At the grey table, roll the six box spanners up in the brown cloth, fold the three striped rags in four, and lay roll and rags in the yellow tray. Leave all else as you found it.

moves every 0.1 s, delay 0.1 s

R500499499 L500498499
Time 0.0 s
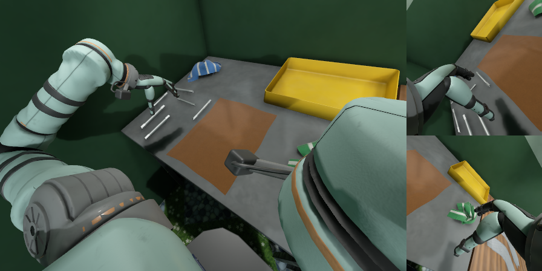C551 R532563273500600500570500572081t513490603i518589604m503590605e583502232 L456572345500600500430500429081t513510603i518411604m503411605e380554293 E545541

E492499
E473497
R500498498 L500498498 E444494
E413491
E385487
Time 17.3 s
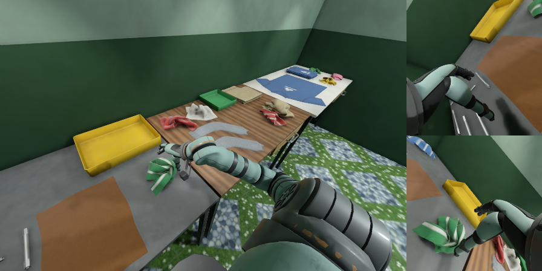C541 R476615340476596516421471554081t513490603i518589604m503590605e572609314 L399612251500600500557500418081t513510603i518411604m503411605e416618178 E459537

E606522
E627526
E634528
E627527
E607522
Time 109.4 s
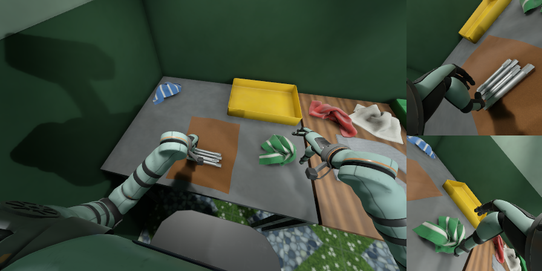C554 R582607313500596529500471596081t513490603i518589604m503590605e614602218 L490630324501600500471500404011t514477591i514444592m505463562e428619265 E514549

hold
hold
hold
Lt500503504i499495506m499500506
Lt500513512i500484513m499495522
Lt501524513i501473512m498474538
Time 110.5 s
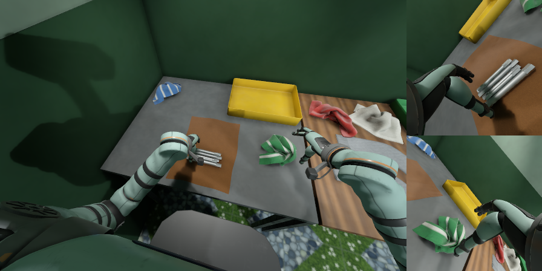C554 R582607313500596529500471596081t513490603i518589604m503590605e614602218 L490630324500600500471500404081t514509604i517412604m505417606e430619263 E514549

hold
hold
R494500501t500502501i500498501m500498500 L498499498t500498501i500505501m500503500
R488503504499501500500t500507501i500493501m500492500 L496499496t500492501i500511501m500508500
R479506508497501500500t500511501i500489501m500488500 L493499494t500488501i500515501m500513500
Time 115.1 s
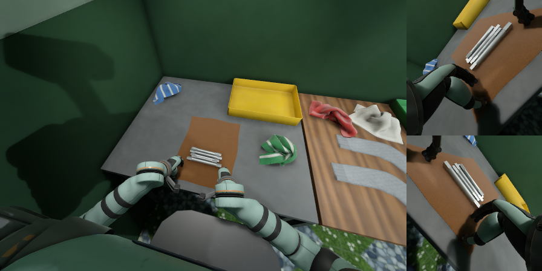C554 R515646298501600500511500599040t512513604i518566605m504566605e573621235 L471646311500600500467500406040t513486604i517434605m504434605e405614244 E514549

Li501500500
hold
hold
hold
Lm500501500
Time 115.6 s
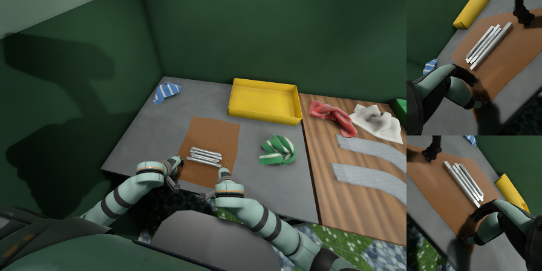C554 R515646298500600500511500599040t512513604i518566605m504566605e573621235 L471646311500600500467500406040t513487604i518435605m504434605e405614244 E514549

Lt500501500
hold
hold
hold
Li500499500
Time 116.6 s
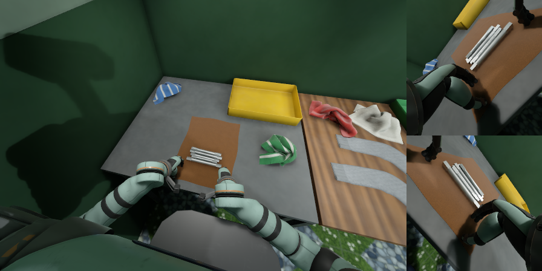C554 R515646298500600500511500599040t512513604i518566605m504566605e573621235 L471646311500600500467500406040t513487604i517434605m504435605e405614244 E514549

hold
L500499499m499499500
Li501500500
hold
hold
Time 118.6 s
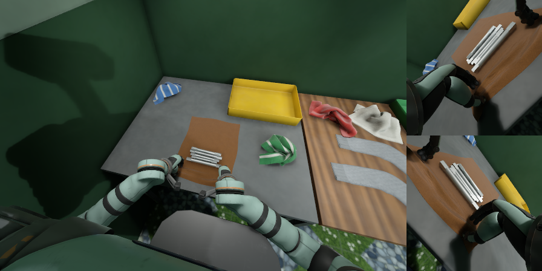C554 R516646301500600500511500599027t513519604i518558605m504557605e574620237 L471646313500600500467500406026t513481605i517443605m504443605e406615246 E514549

R502500503i500496500m500495500 L501500503t500495500i500505500m500505500
R502500503t500504500i500496500m500495500 L501500503t500495500i500505500m500505500
R501500503t500504500i500496500m500495500e504497505 L501500503t500495500i500505500m500505500
R501500503t500504500i500496500m500495500e504497505 L501500502t500495500i500505500m500505500
Rt500504500i500496500m500495500e502499502 Lt500494500i500505500m500505500
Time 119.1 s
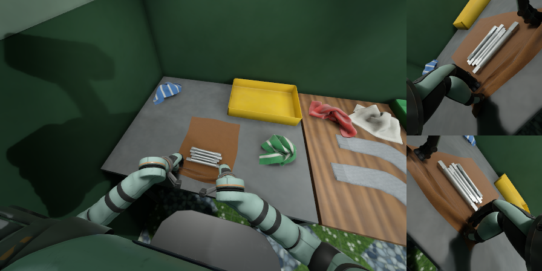C554 R516646302500600500511500599016t513523604i518552605m504550605e574620239 L471646314500600500467500406013t513476605i518450605m504450605e407615247 E514549

Rt500504500i500496500m500495500 Lt500494500i500506500m500505500
Rt500504500i500496500m500495500 L500501500t500493500i500506500m500505500
Rt500504500i500496500m500495500 Lt500494500i500507499m500505500
Rt500505500i500495500m500495500 L500501499500500500500t500494500i500508498m500505500
Rt500505500i500495500m500495500 Lt500493500m500505500
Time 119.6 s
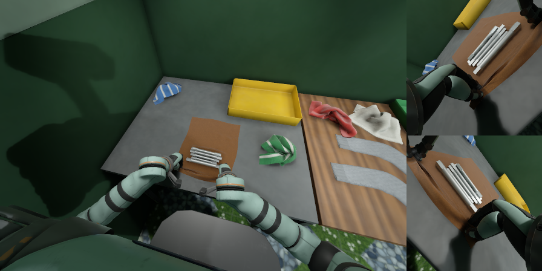C554 R516646303500600500511500599005t513528604i518546605m504543605e574619239 L472646315500600500467500406000t513469605i518455606m504457606e407615248 E514549

Rt500505500i500495500m500495500 Lt501484494i498512495m500505497
Rt500505500i500495499 Lt503471486i497520490m501510494
Rt500506500i500494499m500499500 Lt505460478i496527485m501515492
Rt500504499i499498499m500499499 Lm502514493
Rt501516494i498489496m500494497 L500501500m502512493
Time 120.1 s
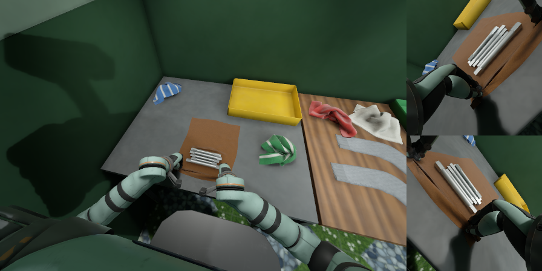C554 R516646303500600500511500599000t513531606i519543606m504540606e574619239 L472646315500600500467500406000t512467606i518458605m503462605e407615248 E514549

Rt503529487i497481491m501489494 Li496525485
Rt505537479i497475486m502487492
Lm501512492
hold
Ri497476486
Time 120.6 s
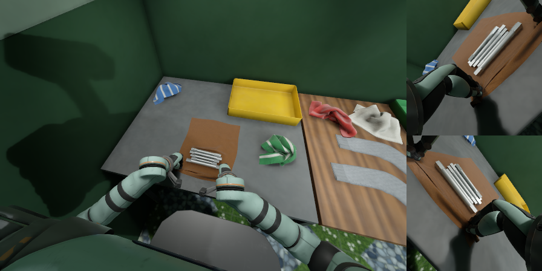C554 R516646303500600500511500599000t513532605i518542605m503538605e574619239 L472646315500600500467500406000t512466606i518460605m504462606e407615248 E514549

hold
R501499500 L500500500
R502498501 L500499500
R502495502 L500496500e497499504
R501491502 L500492501e498499505
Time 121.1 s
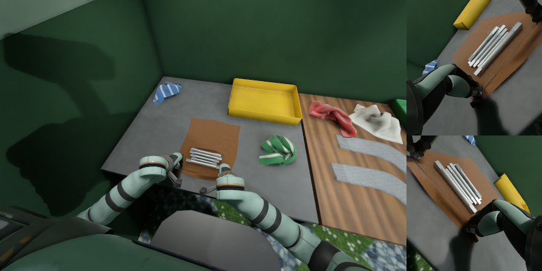C554 R516645303500600500511500599000t513532605i518542605m503538605e574619239 L472645315500600500467500406000t512466606i518460605m504462606e407615248 E514549

R501489503500500500500 L500490502
R502489504499500500500 L501489503
R502490505 L502489505499500501500
R503490507498500501500 L502489507498500501500
R503490508497500501500 L502490509497500501500
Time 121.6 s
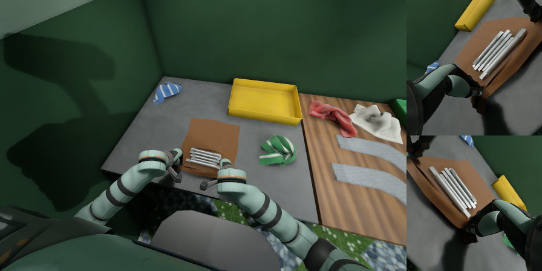C554 R517640306500600499511501599000t513532605i518542605m503538605e572619241 L472640317500600498467498406000t512466606i518460605m504462606e408616251 E514549

R503490509497500500500 L502490510497500501500
R503491510498500500500 L502491509497500501500
R503493510497500500500 L503493510497500501500
R504495510496500500500e500494513 L503494511497500501500
R504496511497500500500e504492516 L503495511497500502500
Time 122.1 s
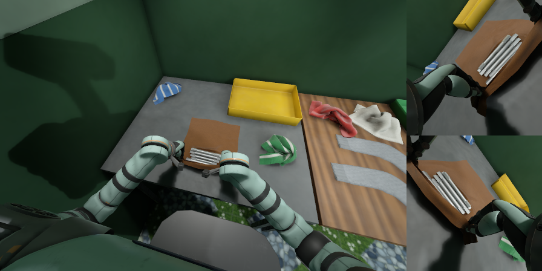C554 R521635309499600492511508599000t513532605i518542606m503538605e571617243 L476636321498600492467492406000t512466606i518460605m504462606e415616258 E514549

R504496511497500501500e505493515 L503496511497500502500
R504496509497500501500e505493514 L503496509497500501500
R503497506498500500500e505493512 L502496507
R502498504499500500500e505494509 L501497504499500501500
Re504496506
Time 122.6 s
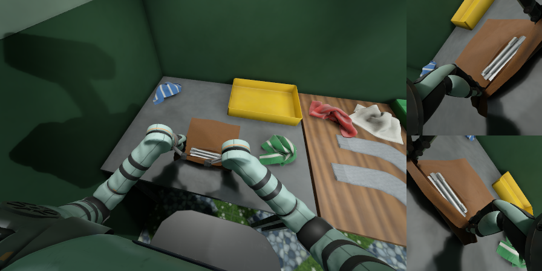C554 R522634314499599487511513598000t513532605i518542606m503538605e573613250 L477634326496599487467486407000t512466606i518460605m504462606e419615265 E514549

L500498500
R501498499500500500500
L500499499
hold
hold
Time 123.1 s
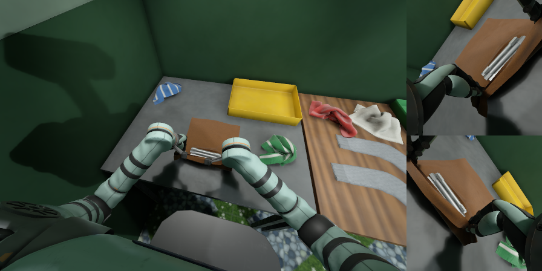C554 R522634315498599486511514598000t513532605i518542606m503538605e574612252 L478634327495599486467486407000t512466606i518460605m504462606e420615266 E514549

Li496523486
hold
hold
hold
hold
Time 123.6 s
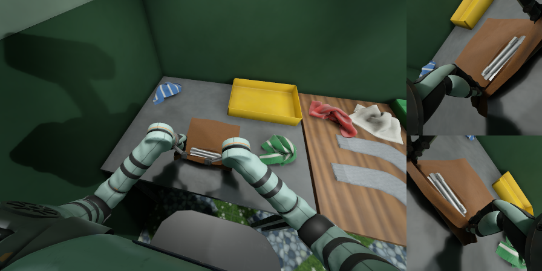C554 R522634315498599486511514598000t513532605i518542606m503538605e574612252 L478634327495599486467486407000t512466606i518460605m504462606e420615266 E514549

hold
hold
hold
hold
hold
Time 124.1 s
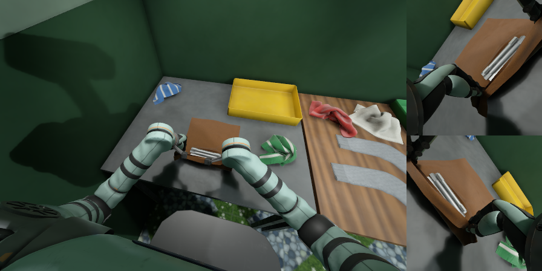C554 R522634315498599486511514598000t513532605i518542606m503538605e574612252 L478634327495599486467486407000t512466606i518460605m504462606e420615266 E514549

hold
hold
hold
hold
hold
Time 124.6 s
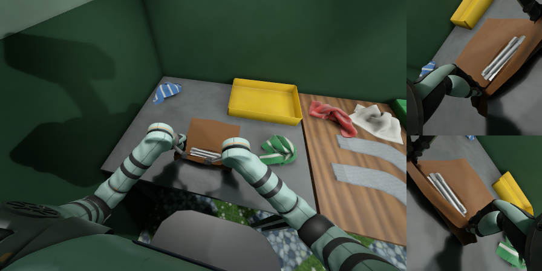C554 R522634315498599486511514598000t513532605i518542606m503538605e574612252 L478634327495599486467486407000t512466606i518460605m504462606e420615266 E514549

hold
hold
hold
hold
hold
hold
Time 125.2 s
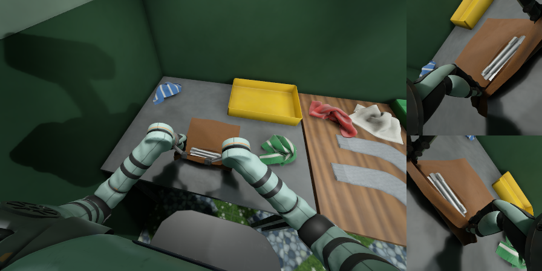C554 R522634315498599486511514598000t513532605i518542606m503538605e574612252 L478634327495599486467486407000t512466606i518460605m504462606e420615266 E514549

hold
hold
hold
hold
hold
hold
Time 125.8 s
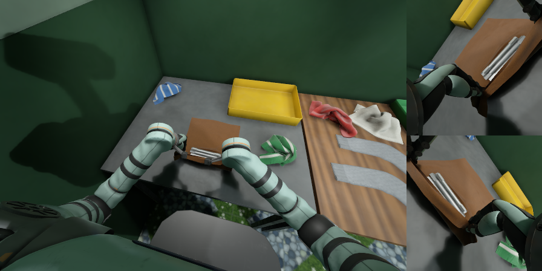C554 R522634315498599486511514598000t513532605i518542606m503538605e574612252 L478634327495599486467486407000t512466606i518460605m504462606e420615266 E514549

hold
R501499500e503497504 L500498501500500500500
R501499502499500500500e506495508 L501499503499500500500
R503499506498500500500e506492511 L502499506498500501500
R504500509497500500500e506491512 L502499508498500501500
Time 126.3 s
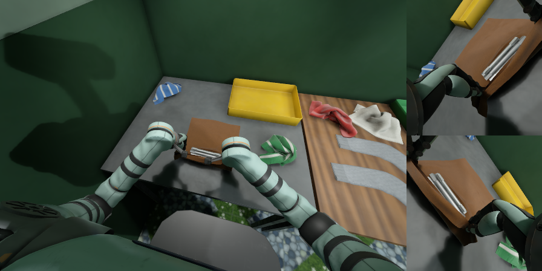C554 R522634316498599486511514598000t513532605i518542606m503538605e575611254 L478634327495599486467485407000t512466606i518460605m504462606e421615267 E514549

R504499510496500501500e505490514 L503498510497500501500
R504499511496500501500e505489515 L503499512496500501500
R504499512496500500500e504488515 L503499513497500502500
R504499512496500500500e504488514 L503499512497500502500
R504499512496500500500e502489512 L503499511496500501500
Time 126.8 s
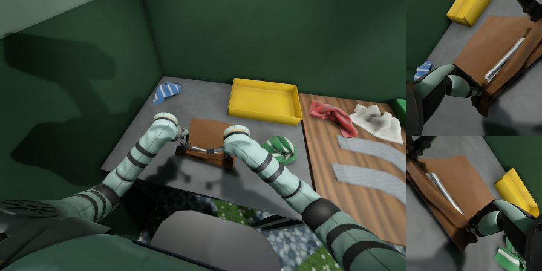C554 R524634322498598478511522597000t513532605i518542606m503538605e577606261 L479634333493598479467478408000t512466606i518460605m504462606e425614274 E514549

R504500512496500501500e500491511 L503499512496500501500
R504501511495500501500e500490512 L503500512496500502500
R505502511495500500500e501488513 L504501512495500502500
R505502512494500501500e500486514 L504502512494500502500
R505502512494500501500e499486514 L503503512494500502500
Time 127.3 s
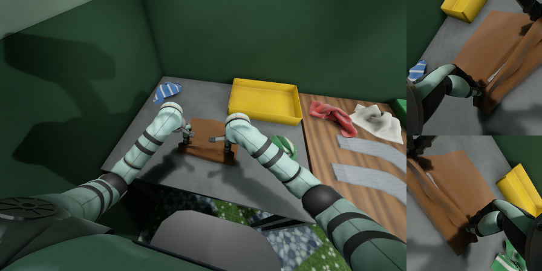C554 R525635328497595469511531595000t513532605i518542606m503538605e577600268 L481635340490595471468469410000t512466606i518460605m504462606e430611282 E514549

R504503512494500501500 L502503512494500503500
R504504511493500501500 L503503511494500503500
R504504511493500500500 L503503510494500502500
R504504510494500500500 L502504509495500502500
R504505508495500501500 L502505509495500502500
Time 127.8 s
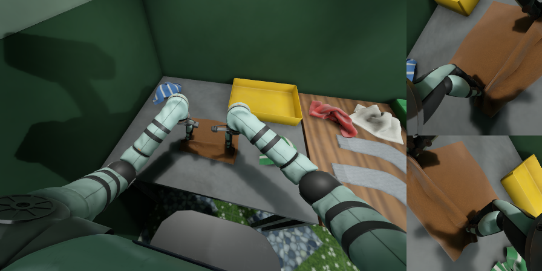C554 R527638335495589456510545589000t513532605i518542606m503538605e572592275 L483638347486590458470455416000t512465605i518460605m504461606e437606291 E514549

R503506507495500501500 L502506508495500502500
R503506506495501500500 L502505506495500502500
R503505505495501500500 L501504505496500502500
R502503504497500500500 L500503504497500502500
R502502502499500500500 L500502502
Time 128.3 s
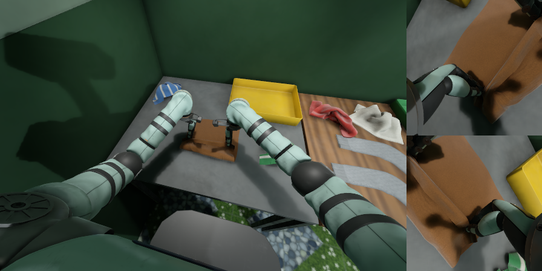C554 R528641339494584447510554584000t513532605i518542606m503538605e567588279 L484641351482584449472446420000t512465605i518460605m503461606e441603296 E514549

hold
R502499499500500500500 L500499499500500500500
hold
hold
hold
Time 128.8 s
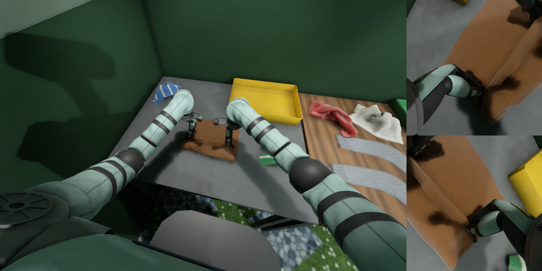C554 R528642340493584446509555583000t513532605i518542606m503538605e567588279 L484642351482584448472445421000t512465605i518460605m503461606e442602297 E514549

hold
hold
hold
hold
hold
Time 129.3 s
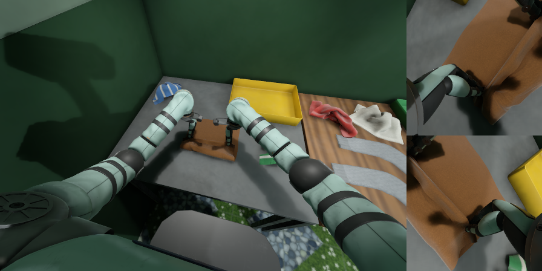C554 R528642340494584446509554583000t513532605i518542606m503538605e567588279 L484642351482584448472445421000t512465605i518460605m503461606e442602297 E514549

hold
hold
hold
hold
hold
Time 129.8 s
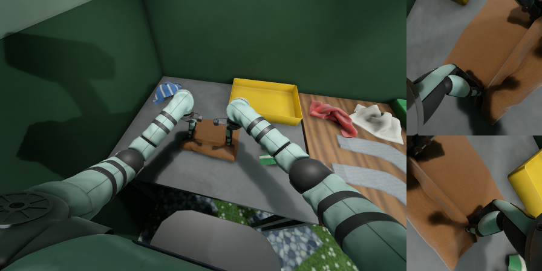C554 R528642340494584446509554583000t513532605i518542606m503538605e567588279 L484642351482584448472445421000t512465605i518460605m503461606e442602297 E514549

hold
R501499499 L500500500
R502500501 L500500501
R502502502 L500501502
R502502502 L500502503
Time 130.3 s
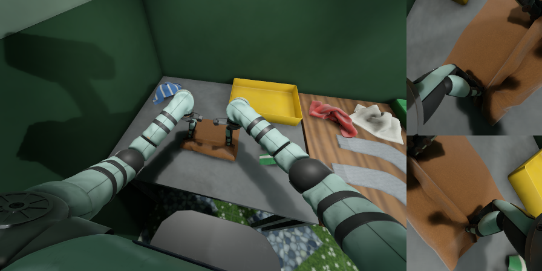C554 R529642340494584446510554583000t513532605i518542606m503538605e566587280 L484642352482584448472445421000t512465605i518461605m503461606e442602297 E514549

R502502501 L500503502
R502503500 L500503500
R501502497 L499501497
R500500494 L498500494
R500499492 L498500493
